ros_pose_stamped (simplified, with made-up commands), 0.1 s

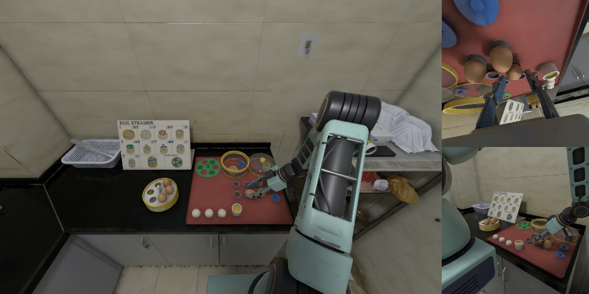R 475 -36 58, 12 62 -77, -98 20 1, 53. Base. Camera 5 133 763, 75 -2 -66, -2 -100 0
pose: {position: {x: 0.4754, y: -0.0361, z: 0.0580}, orientation: {x: -0.593, y: 0.732, z: 0.217, w: 0.257}}
gripper: {position: 0.0527}
base: {forward: 0.0000, left: 0.0000, turn_left: 0.000}

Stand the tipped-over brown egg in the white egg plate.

pose: {position: {x: 0.4755, y: -0.0362, z: 0.0441}, orientation: {x: -0.593, y: 0.733, z: 0.214, w: 0.257}}
base: {forward: -0.0001, left: -0.0001, turn_left: 0.000}
